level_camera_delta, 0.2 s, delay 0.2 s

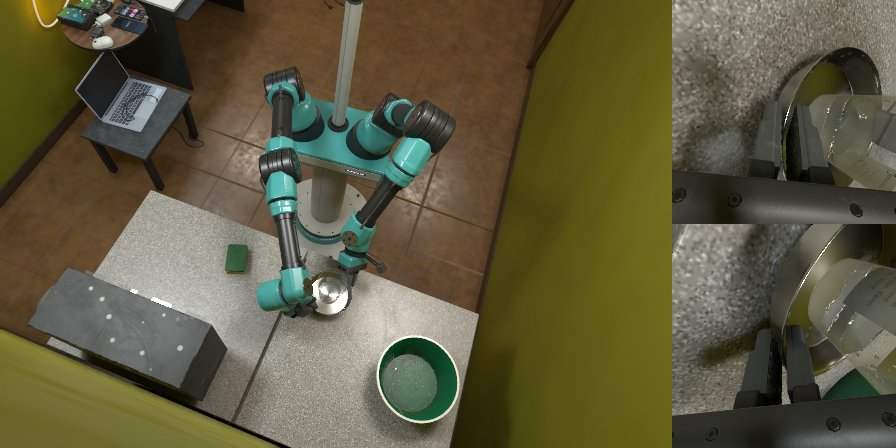R 34 1369 410, 55 83 11, 70 -53 47, 9. L 153 1368 490, -14 73 -66, -71 -54 -45, 9. Camera 1408, 7 89 45, 100 -8 0

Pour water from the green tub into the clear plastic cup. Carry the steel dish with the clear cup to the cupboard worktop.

R499500500501500498525 L499500500500500501525
